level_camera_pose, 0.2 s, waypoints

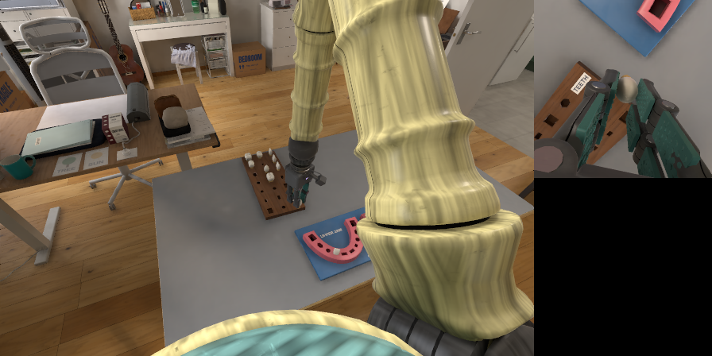R 103 665 566, 0 100 0, -73 0 -68, 20. Base. Head -30 45. Camera 810, 0 71 71, 100 0 0
R526666392500600500427500432020 B500500500 E500500

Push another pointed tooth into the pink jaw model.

R545669363501600500443500418000 E499500
